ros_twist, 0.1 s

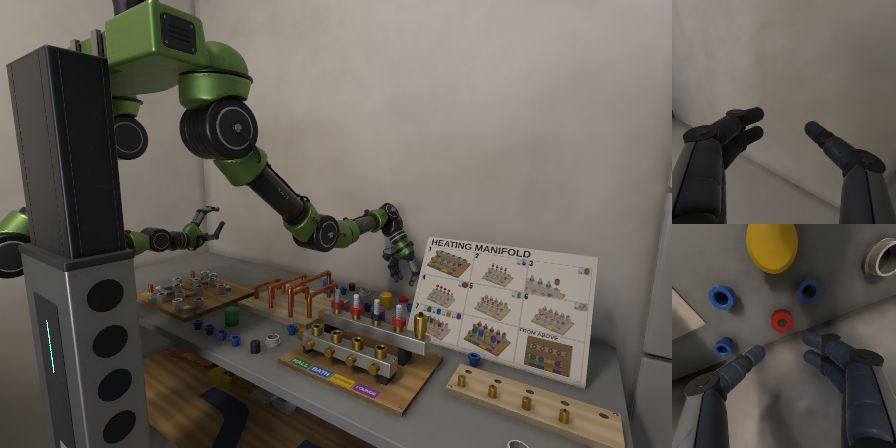R 728 -365 83, 21 -2 -98, 31 95 5, 41, tips 0 -29 145, 12 28 146, -12 29 147. L 394 221 294, 88 0 47, 47 0 -88, 44, tips 0 31 145, 12 -30 147, -12 -30 147. Base. Camera -390 -838 481, 81 56 -17, 57 -82 0

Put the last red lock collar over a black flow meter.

right_twist: {linear: {x: 0.000, y: 0.000, z: 0.000}, angular: {x: 0.00, y: 0.00, z: 0.00}}
right_gripper: {position: 0.041}
right_thumb: {thumb_x: 0.000, thumb_y: 0.000, thumb_z: 0.000}
right_index: {index_x: 0.000, index_y: 0.000, index_z: 0.000}
right_middle: {middle_x: 0.000, middle_y: 0.000, middle_z: 0.000}
left_twist: {linear: {x: 0.000, y: 0.000, z: 0.000}, angular: {x: 0.00, y: 0.00, z: 0.00}}
left_gripper: {position: 0.044}
left_thumb: {thumb_x: 0.000, thumb_y: 0.000, thumb_z: 0.000}
left_index: {index_x: 0.000, index_y: 0.000, index_z: 0.000}
left_middle: {middle_x: 0.000, middle_y: 0.000, middle_z: 0.000}
cmd_vel: {linear: {x: 0.000, y: 0.000}, angular: {z: 0.00}}
